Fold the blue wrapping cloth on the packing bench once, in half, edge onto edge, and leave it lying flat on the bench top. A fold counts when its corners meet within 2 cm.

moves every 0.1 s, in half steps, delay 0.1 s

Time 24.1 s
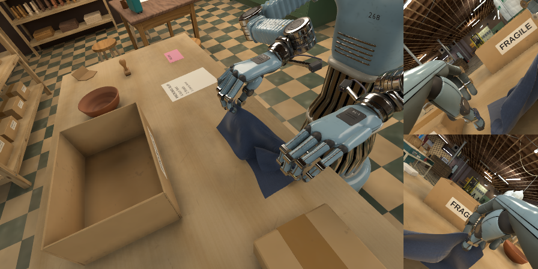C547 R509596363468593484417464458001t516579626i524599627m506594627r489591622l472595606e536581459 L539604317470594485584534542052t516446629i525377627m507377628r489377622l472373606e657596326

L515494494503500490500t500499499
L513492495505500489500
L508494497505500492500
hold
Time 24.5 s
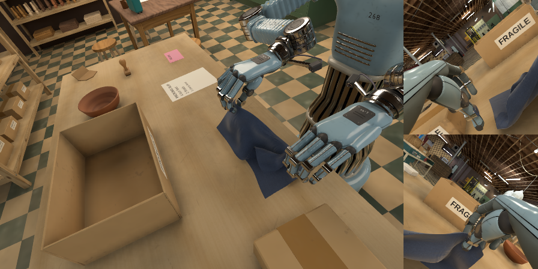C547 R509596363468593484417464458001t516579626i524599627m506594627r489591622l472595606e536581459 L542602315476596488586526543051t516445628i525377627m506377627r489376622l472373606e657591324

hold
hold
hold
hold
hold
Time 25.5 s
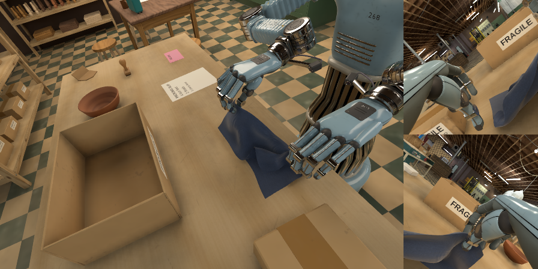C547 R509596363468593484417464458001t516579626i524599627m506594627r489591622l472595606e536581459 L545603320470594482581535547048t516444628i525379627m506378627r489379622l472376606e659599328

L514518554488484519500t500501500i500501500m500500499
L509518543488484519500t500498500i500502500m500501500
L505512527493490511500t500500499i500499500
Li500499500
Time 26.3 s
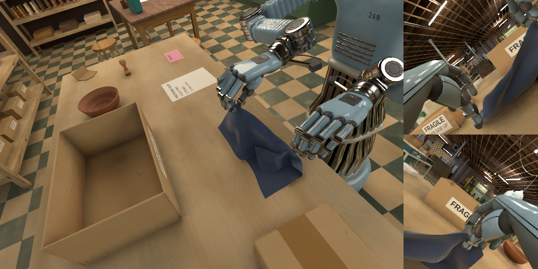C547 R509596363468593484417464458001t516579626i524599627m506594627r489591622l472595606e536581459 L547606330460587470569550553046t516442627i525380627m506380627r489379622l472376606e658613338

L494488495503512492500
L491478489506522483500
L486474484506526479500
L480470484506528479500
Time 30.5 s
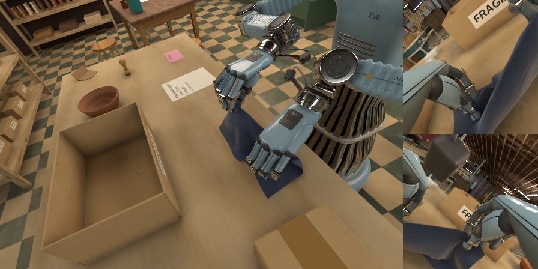C547 R508596363472593477429464440001t517579626i524599627m506594627r489591622l472595606e534580470 L526615328508600505581491557021t516430628i525392627m506392628r489391622l472388606e624581323

Lt500491498i500505500m500505500r500505500l501505500
Lt500489498i500505500m500505500r500505500l500505500
L502502502t500500499i500505500m500505500r500505500l500505500
Lt500498499i500505500m500505500r500505500l500505500
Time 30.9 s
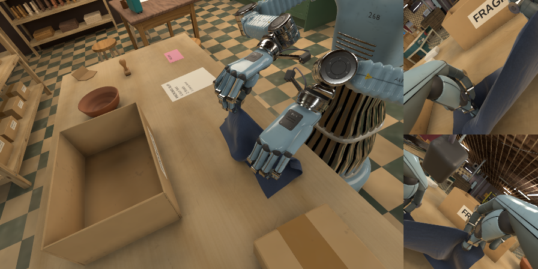C547 R508596363472593477429464440001t517579626i524599627m506594627r489591622l472595606e534580470 L526615328507600505581491557005t516420626i525398628m506398627r489397622l472395606e624582323

Lt500495499i500506500m500505500r500505500l500505500
L500500500t500502500i500506500m500505500r500505500l500505500
Li499507500m500505500r500505500l500505500
Lt501499500i499507499m500505500r500505500l500505500
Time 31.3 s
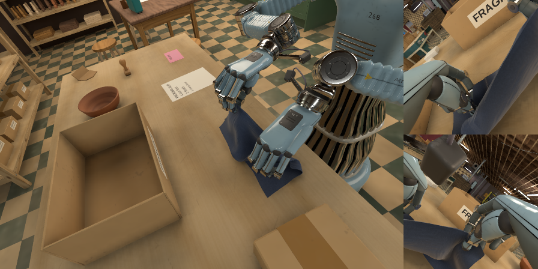C547 R508596363472593477429464440001t517579626i524599627m506594627r489591622l472595606e534580470 L526615328507600505581491557002t515423626i526404628m506405627r489404622l472401606e624582323

Lt501507502i500506499m500505500r500505500l500505500
Lt501503501i499503499m500500499
Lt501493497i498507498m500504499
Lt501487496i498507498m500504499
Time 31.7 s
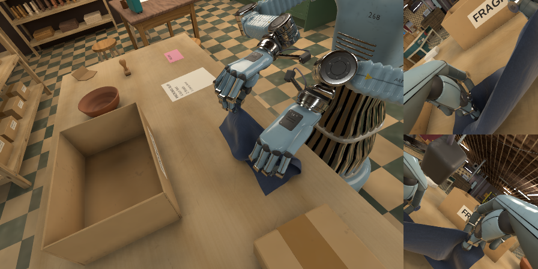C547 R508596363472593477429464440001t516579626i524599627m506594627r489591622l472595606e534580470 L526615328508600505581491557002t516428628i525409627m506409627r489409622l472407606e624582323

L500498500t501488496
L499490494500504502500
L498480486500508502500i498506498
L497476472500514500500
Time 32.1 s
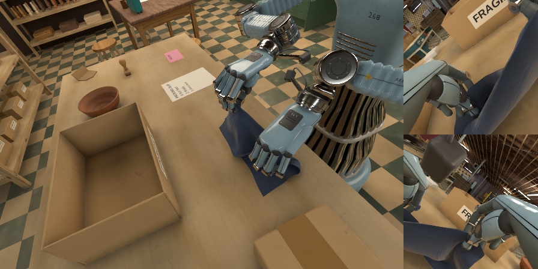C547 R508596363472593477429464440001t517579626i524599627m506594627r489591622l472595606e534580470 L525614327507600505583491556000t515423626i525409628m506413626r489409622l472407606e625580323

L494476461500520500500
L493484455500524500500
L493494457500522500500
L497498472500512500500
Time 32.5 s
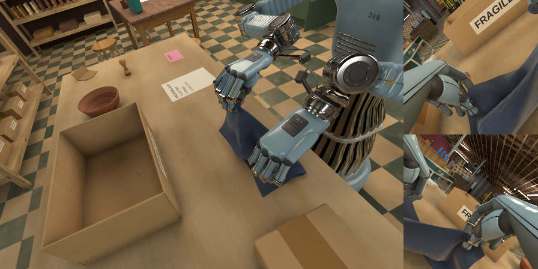C547 R508596363472593477429464440001t516579626i524599627m506594627r489591622l472595606e534580470 L524610320508600504589491544000t515422625i525409628m506413626r489409622l472407606e628577321

hold
L500498500498500502500
hold
hold
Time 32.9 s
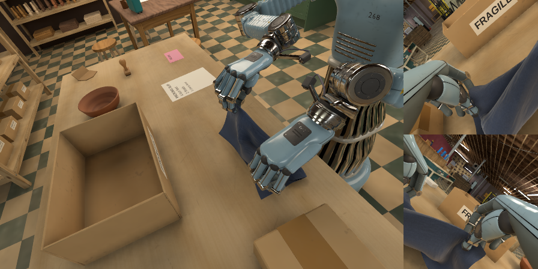C547 R508596363472593477429464440001t517579626i524599627m506594627r489591622l472595606e534580470 L524610316508600503592491539000t515422625i525409628m506413626r489409622l472407606e629577321

hold
L502500502
hold
R506500503500502500500 L504500498
R519500510498510500500 L513502495
R532500518500516500500 L523506494
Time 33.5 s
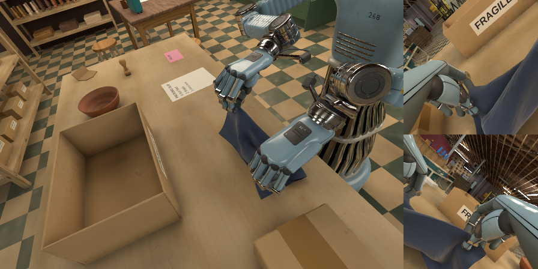C547 R509596363472593478428464441001t516579626i524599627m506594627r489591622l472595606e534581470 L524610316508600503592492539000t515422625i525409628m506413626r489409622l472407606e630577320

R542498523500518500500 L529508493
R546498525500518500500e507504477 L529510495
R542500525500518500500 L526510499
R534498518502516500500 L520510500
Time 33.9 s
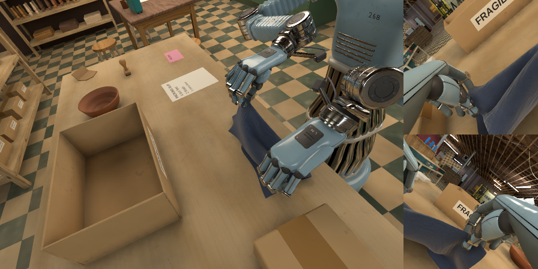C547 R518596368469593481421464452001t517579626i524599627m506594627r489591622l472595606e536583465 L530612315508600503592492539000t515422625i525408628m506413626r489409622l472407606e636576319

R517500510
hold
hold
R500498502 L502500500
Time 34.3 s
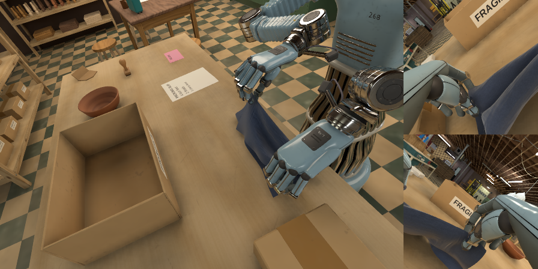C547 R521596370468593483418464456001t517579626i524599627m506594627r489591622l472595606e536584463 L532613315508600503592492539000t516422625i525408628m506413626r489409622l472407606e638576319

L502500500
hold
hold
hold
hold
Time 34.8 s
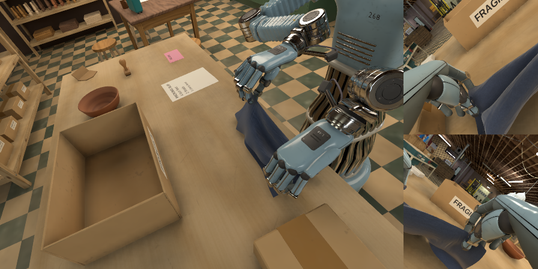C547 R521596370468593483418464455001t517579626i524599627m506594627r489591622l472595606e536583463 L532613315508600503592492539000t515422625i525408628m506413626r489409622l472407606e638576319

Lt501495499
L498500500t501501501i500499499m500492501r500493501l499493501
L498498498t501511503i501483501m501484502r499480501l500485502
L496496498t500519502i500474500m501472501r500475500l500479501
L496492498t500517501i500477500m500479500r500483500l501480498
L494492499i499487499m499485499r500488499l501484498
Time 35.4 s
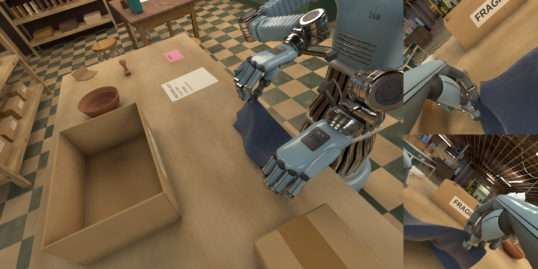C547 R521596370468593483418464455001t517579626i524599627m506594627r489591622l472595606e536583463 L531613314508600503592491539031t516436628i526388628m507390628r489387623l472388608e637576319

L492490497m499493499
L492488497
L494484499500500502500t500501500m500498500
L496478500500500504500
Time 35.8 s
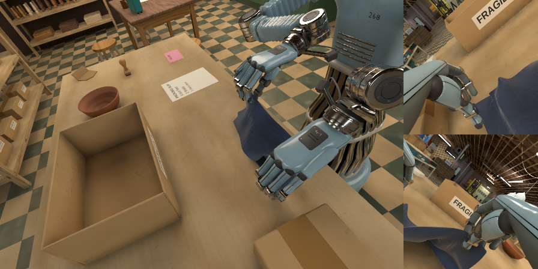C547 R521596370468593483418464455001t517579626i524599627m506594627r489591622l472595606e536583463 L530611313508600503592492539045t516442628i525380628m506380627r488379622l473376606e635576319

L504466500495500510500
L514458502492500515500
L531460507492500519500
L545468511492500521500
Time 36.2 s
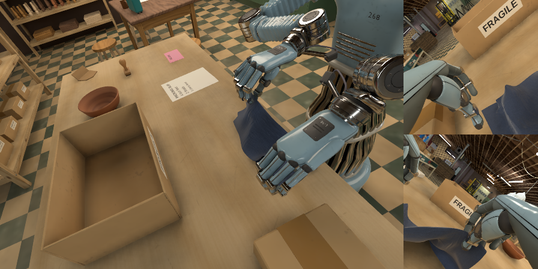C547 R521596370468593483418464455001t517579626i524599627m506594627r489591622l472595606e536583463 L531603313499600499592501539046t516442628i525380628m506380627r488379622l473376606e642573318

L555484516492500521500
L554498518494500517500e578482503
L535504514497500510500e552484502
hold
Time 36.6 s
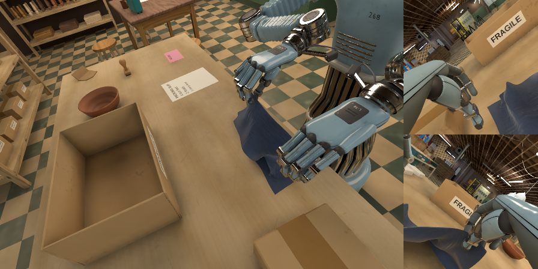C547 R521596370468593483418464455001t517579626i524599627m506594627r489591622l472595606e536583463 L541600316484599493590517539046t516442628i525380628m506380627r488379622l473376606e658570318

hold
L500498500
hold
L500500500
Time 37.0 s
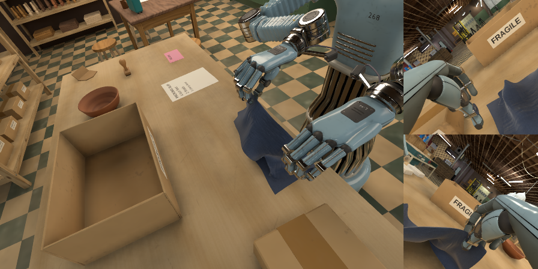C547 R521596370468593483418464455001t517579626i524599627m506594627r489591622l472595606e536584463 L542601317484599493590517539046t516442628i525380628m506380627r488379622l473376606e658570318

hold
hold
R499484492500498498500 L516502520493494511500
R498468482500496496500 L530508541487488523500
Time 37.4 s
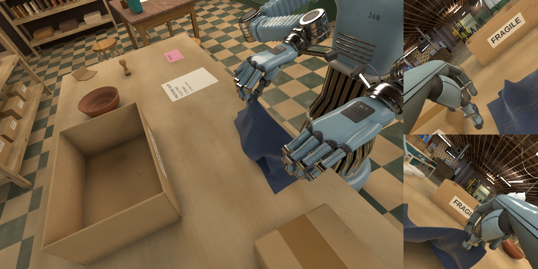C547 R521596370468593483418464455001t517579626i524599627m506594627r489591622l472595606e536583462 L542601317483598492590518540046t516442628i525380628m506379627r488379622l473376606e659571319

R500460478502496496500 L536516558485486527500
R498462478502496496500 L533524564485486527500
R496464479502496496500e498468484 L523528561485484529500
R496464481502496496500 L513528550487486527500
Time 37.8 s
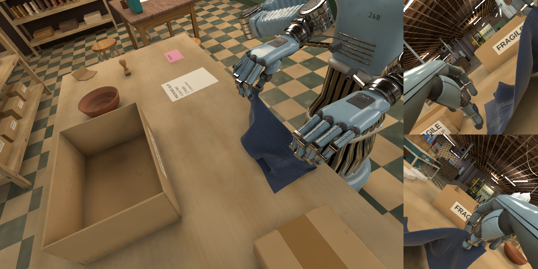C547 R521588365472595484418468452001t517579626i524599627m506594627r489591622l472595606e536577458 L548604328466592479580540545046t516442628i525380628m506379627r488379622l473376606e663591325

R499476490 L505516531492492515500
hold
hold
L502500502500500500500
